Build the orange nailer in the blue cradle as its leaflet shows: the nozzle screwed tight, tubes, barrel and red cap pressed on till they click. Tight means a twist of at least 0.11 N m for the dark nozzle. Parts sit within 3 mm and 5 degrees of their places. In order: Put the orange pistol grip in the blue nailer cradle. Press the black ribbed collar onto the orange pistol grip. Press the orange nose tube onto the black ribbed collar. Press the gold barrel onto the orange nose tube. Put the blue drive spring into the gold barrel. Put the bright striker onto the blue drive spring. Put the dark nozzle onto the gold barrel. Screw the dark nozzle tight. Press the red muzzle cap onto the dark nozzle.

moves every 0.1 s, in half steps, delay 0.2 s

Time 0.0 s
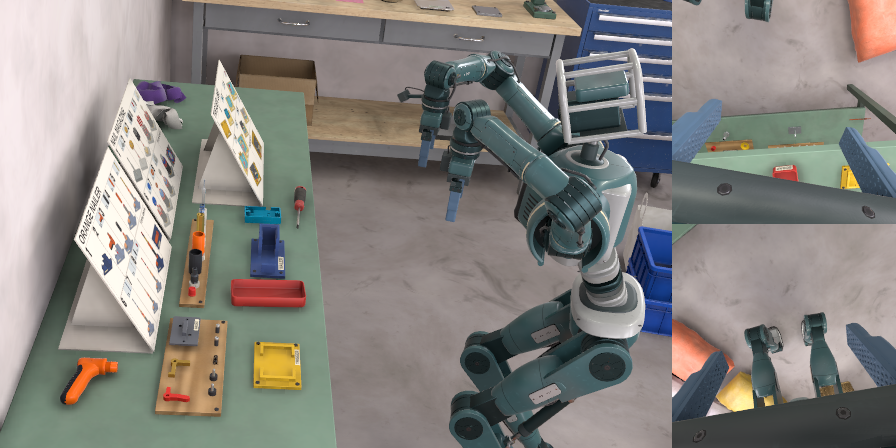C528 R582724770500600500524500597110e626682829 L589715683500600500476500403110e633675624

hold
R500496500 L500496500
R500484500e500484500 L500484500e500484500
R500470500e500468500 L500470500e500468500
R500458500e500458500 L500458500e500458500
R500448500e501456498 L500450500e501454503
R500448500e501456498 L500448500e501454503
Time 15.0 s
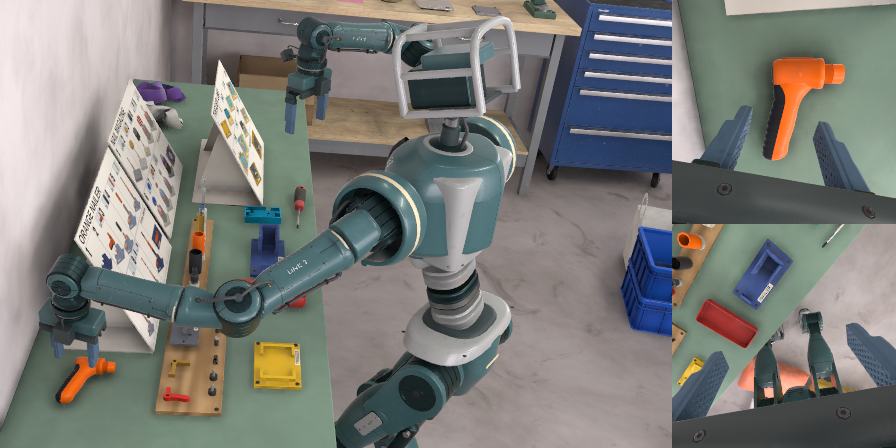C528 R503694730500600500556500583110e566652770 L405767592497598519597507479058e482720577

L498504499500502500491
L497518489
L494536480500500500500
L496548483
L498552492
L499546497
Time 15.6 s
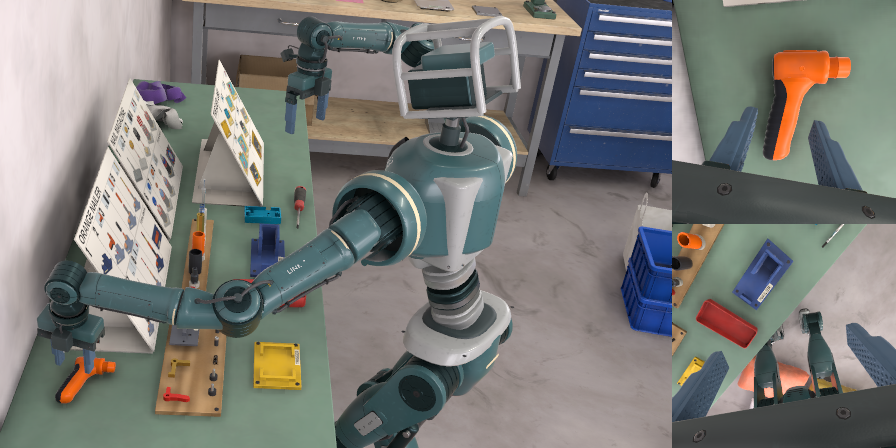C528 R503694730500600500556500583110e566652770 L404772590497598519597507478049e481721578

L498534499
L500518500
hold
hold
L500498500500500500460
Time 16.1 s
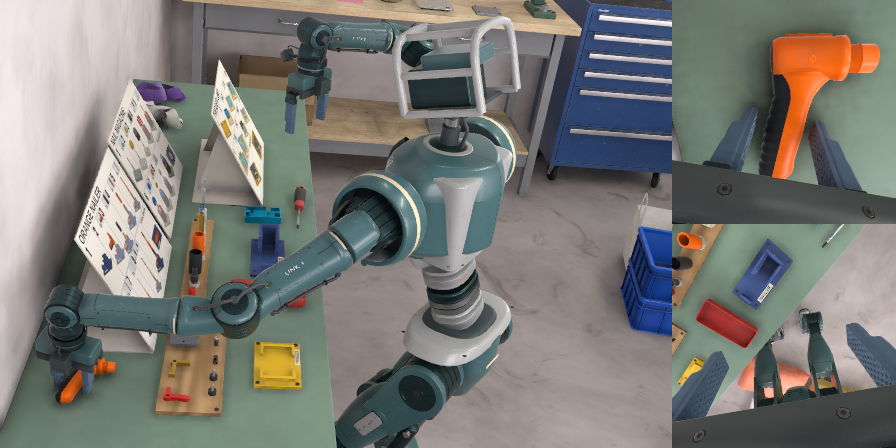C528 R503694730500600500557500583110e566652770 L404782589497598519597507478049e481723580

L500500500500500500460
L498500499500500500460
L500500500500500500462
hold
L500500500
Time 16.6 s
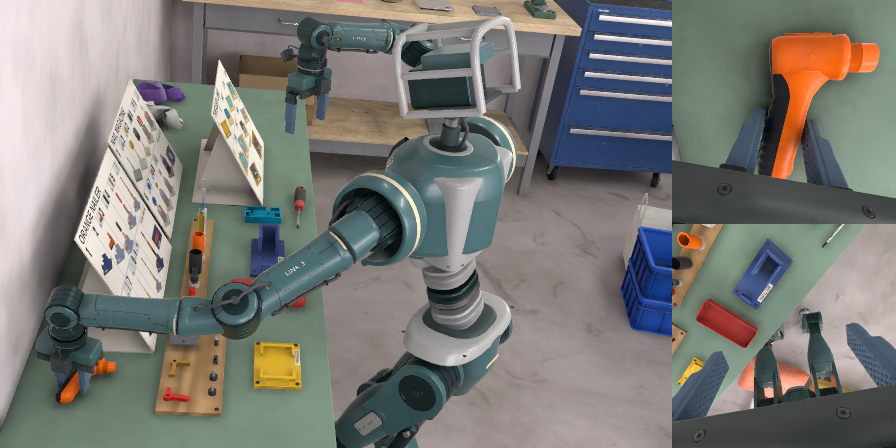C528 R503694730500600500557500583110e566652770 L404781589497598519597507478032e481723580

hold
hold
L500480500
L500460500e500492493
L500440500e501486491
L499432502e499480490
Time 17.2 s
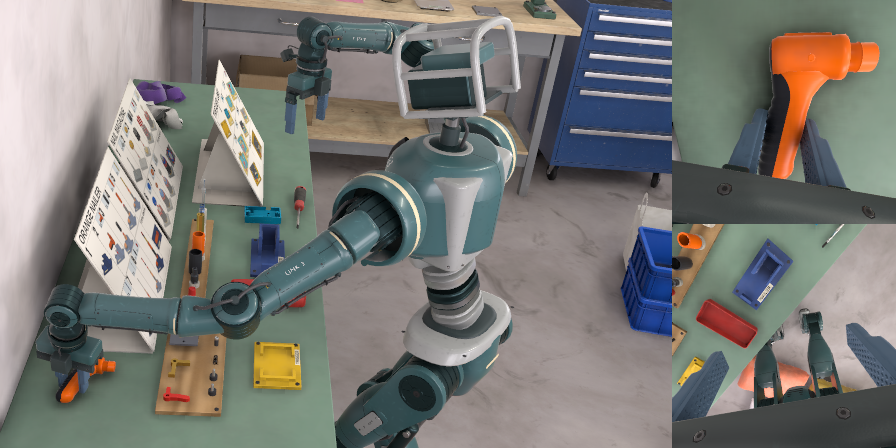C528 R503694730500600500556500583110e566652770 L404779589497598518597507478031e481722579

L500438500e496480491
L500456500
L500476500
hold
hold
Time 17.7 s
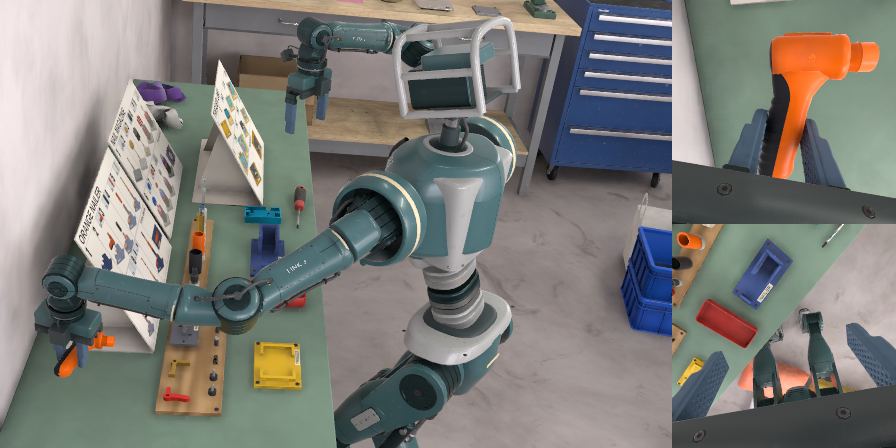C528 R503694730500600500557500583110e566652770 L404764589497598518597507478031e481718577

hold
B500500503
B500499514
B501497528
B502496543
B503495554
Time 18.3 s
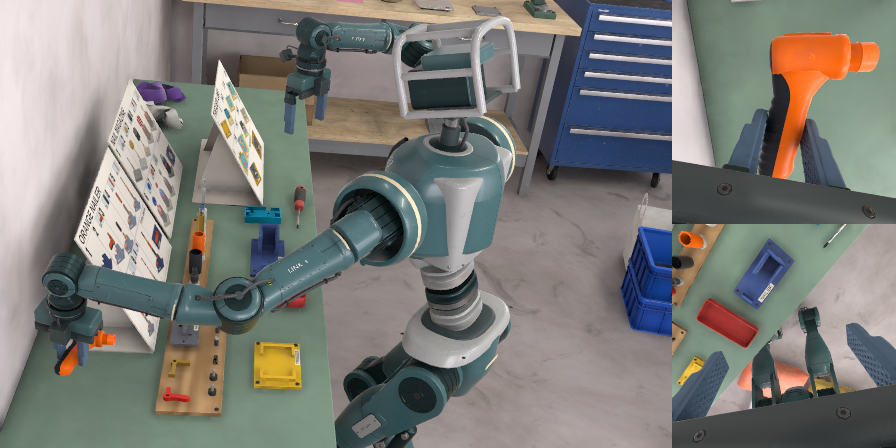C528 R501694728500600500554500584110e562652769 L406764584497598518598507481031e484718574

B503495563
B503494569
B503494572
B503494571
B503494567
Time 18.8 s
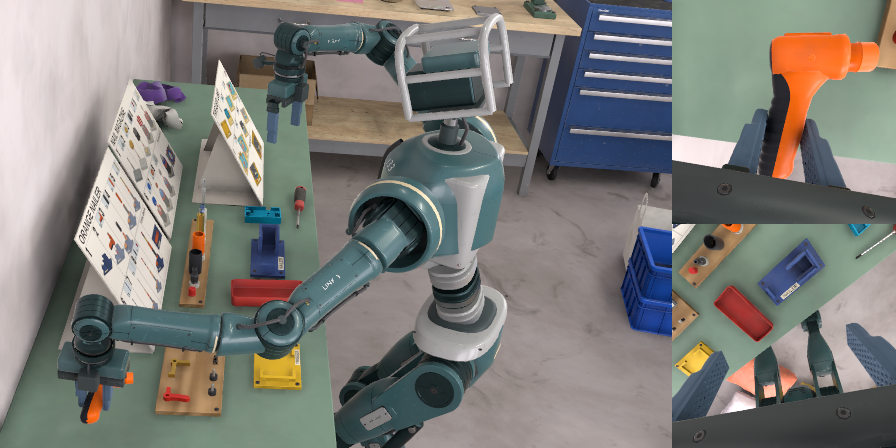C528 R489694712500600500534500594110e537652765 L428764550493598517600507503031e508718556

B503495560
B502496550
B501497537
B501498523
hold
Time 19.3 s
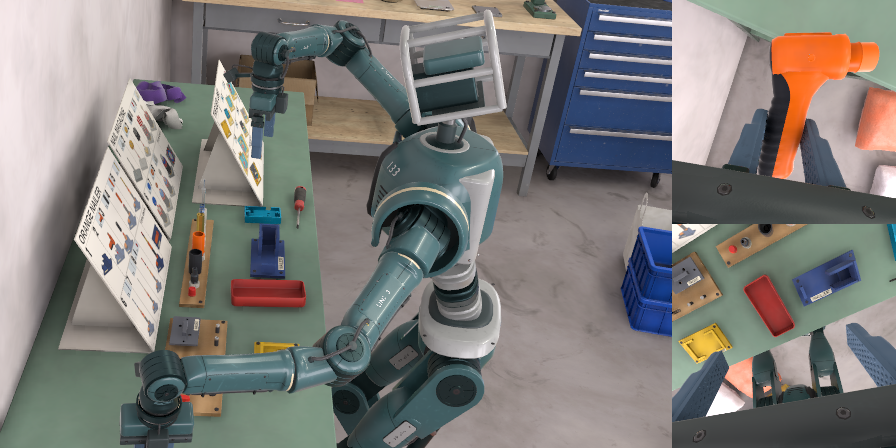C528 R480694692500600500512500599110e517652756 L457764521489598515596507526031e532718546

hold
hold
hold
hold
L501498503
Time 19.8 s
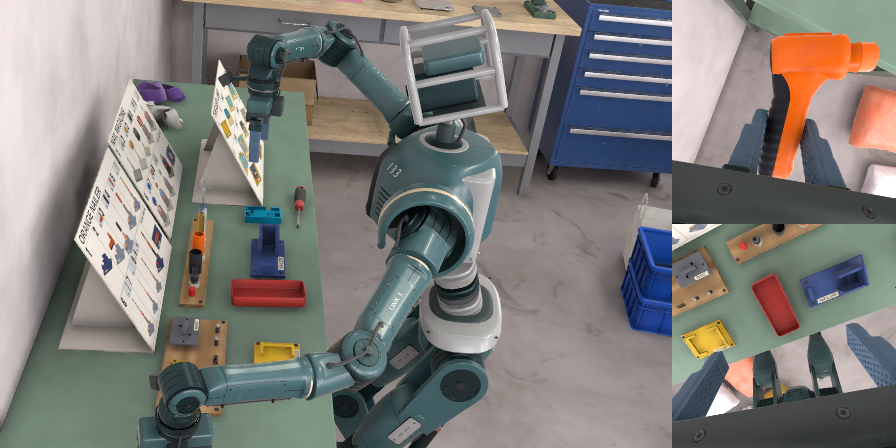C528 R480694690500600500510500600110e515652755 L461764519489598515596507528031e533718546

L508494521503498495500
L515490544508496491500
L524484571514494485500
L530478589516494482500
L532476597517492480500e522490488
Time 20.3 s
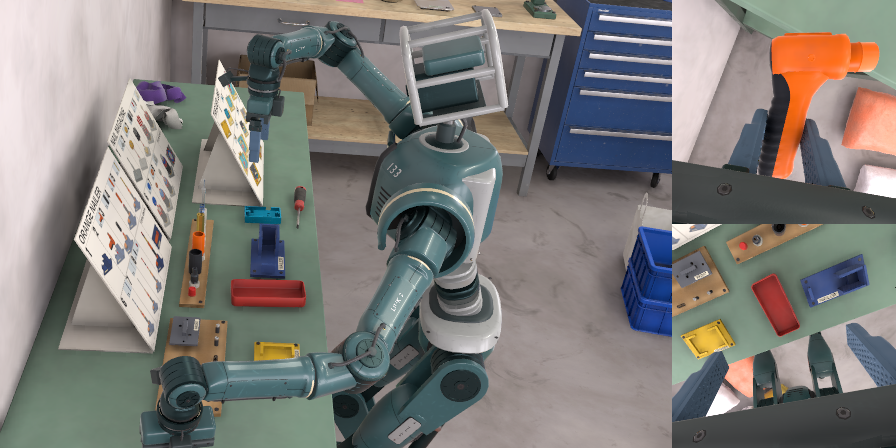C528 R479694690500600500509500600110e515652755 L463763526493598518595501530031e537719545

L531476599520492479500e522472483
L531476602520492479500e517468484
L533476603520492479500e515474488
L533476603521490478500e509486494
L531474602521490478500
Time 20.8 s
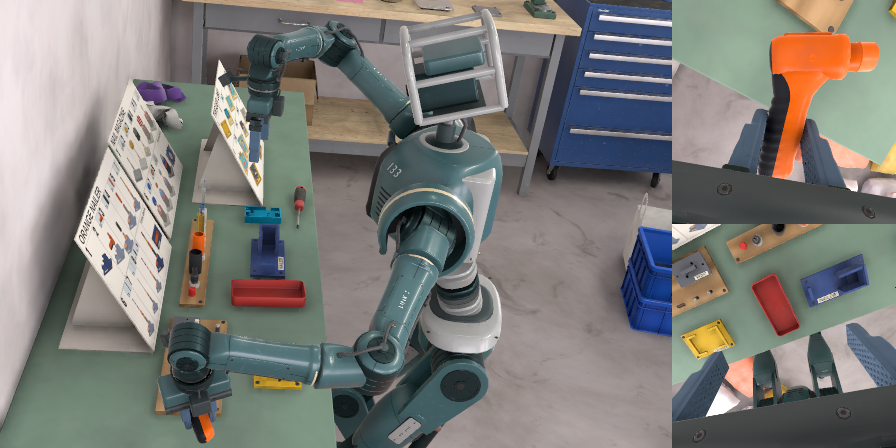C528 R479694690500600500509500600110e515652755 L472757552509594534591479535031e542713541

L531474602520492479500
L530476603520492479500
L530474603520492479500
R501500498500498500460 L530474603520492479500
R507506488498494503460 L528474602520490479500
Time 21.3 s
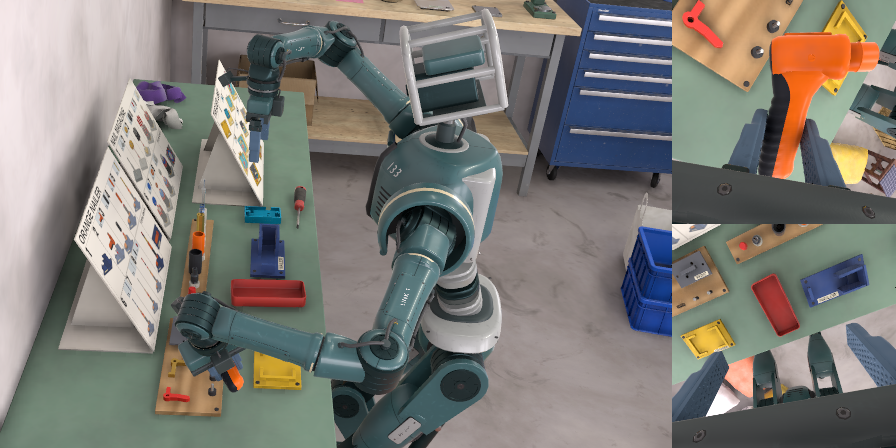C528 R480694690500600500509500600110e515652755 L481750580524583551581455536031e542715541

R515512476493486507460 L530474601520490479500
R521518462491478511460 L528474602520492479500
R527522453489474514460 L528474602520492479500
R531522446486470515467 L528474602520490479500
R531522446486470515500 L528474602520490479500
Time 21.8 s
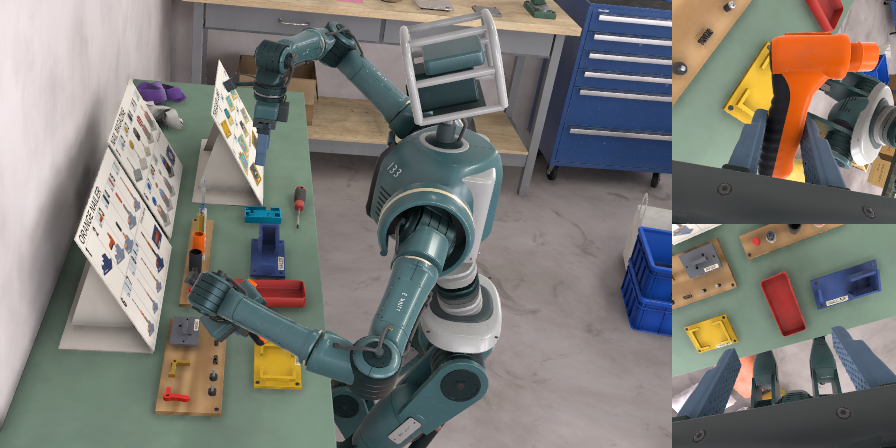C528 R483697684494600495497505600076e514653755 L490743608534567566568434533031e540721544

R531524446486470515500 L528472602519492481500
R531524446486470515500e494506494 L527472601519492481500
R531524446486470515500 L524474597519490481500
R529526450489472514500 L524476590519490481500
R517532461492482509500 L519480573516492486500
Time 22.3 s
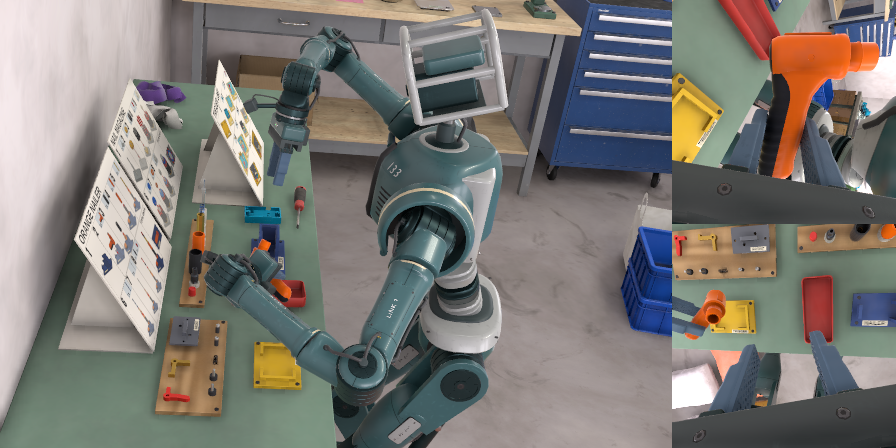C528 R491703669483596479468515593047e512656754 L498736635540548578551418525031e535730550

R503536476495492504500 L512486552511494490500
R497524489 L505492526
R499508497499498502500
R501500498
R500500500500500500500 L500500500
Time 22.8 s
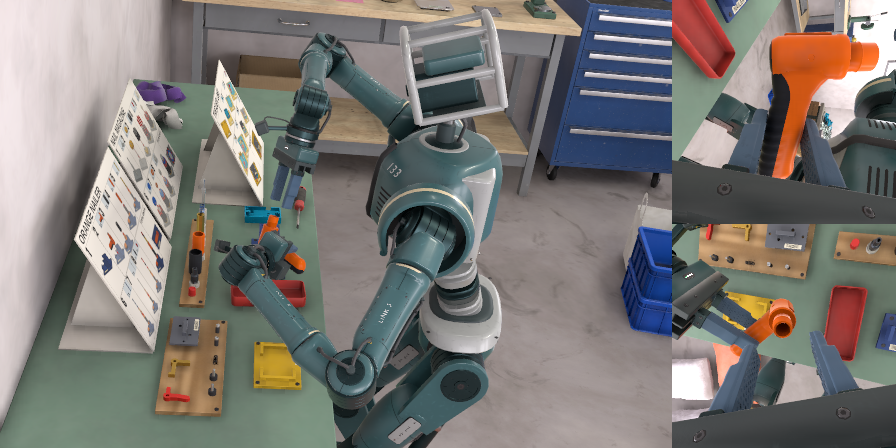C528 R494711662480594472456517588047e510659752 L502732649540536584541411519031e534735554

R498502499500500500492
R493512496497500501500
R487524490496500500500
R486532489496500500500
R490532489
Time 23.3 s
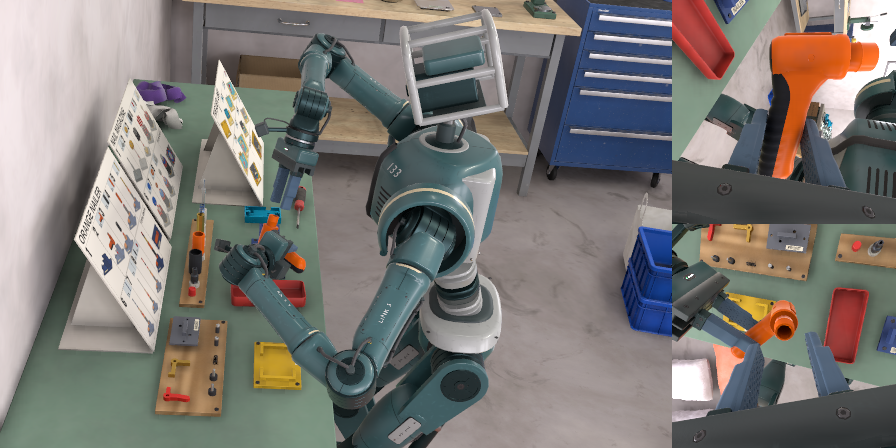C528 R493712661480593471455518588039e509660752 L502732649540536584541411519031e534735554

R493528489
R494526491
R496516495
hold
hold
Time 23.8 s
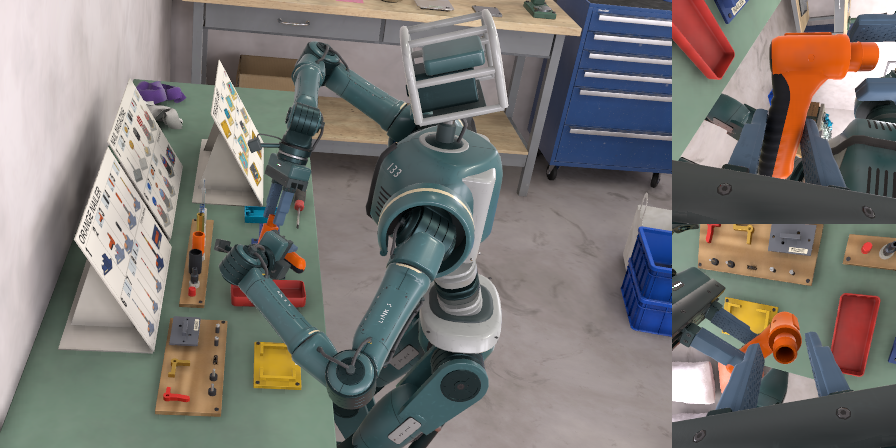C528 R491720658480593469455519587039e506664749 L502732649540536584541411519031e534735554

R500500500500500500460
hold
hold
hold
hold
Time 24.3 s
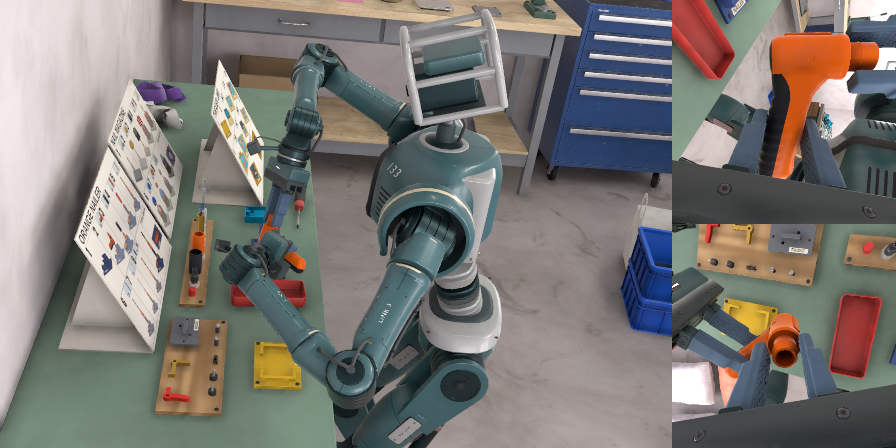C528 R491720658480593469456519588021e506664749 L502732649540536584542411519031e534735554

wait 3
L499500502501500498524
hold
L500500500500500500500
hold
hold
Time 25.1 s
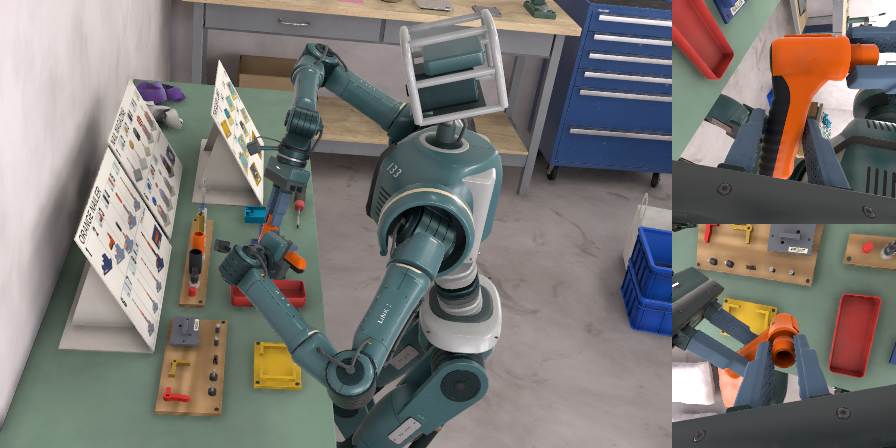C528 R491720658480593469455519587020e506664749 L502732649540536584541411518045e534735554

hold
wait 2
L492494486
L486488470
L480480457
R500500504 L478478451
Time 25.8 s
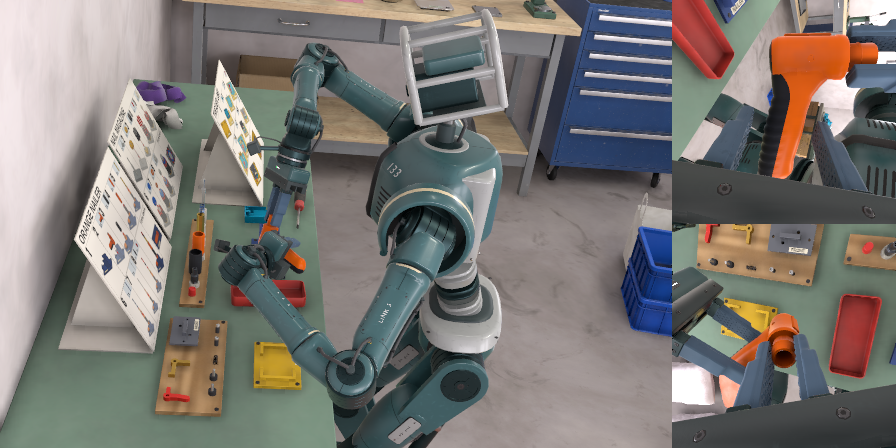C528 R491720658480593469455519587020e506664749 L501731647540536584541411519055e534734553

R499508525501508498500e508496517 L481482458
R498516548503516495500e514498534 L486486470
R496524575506524490500e520504552 L492492483
R496530594507530488500e525510562
R495532603508534486500e531512568
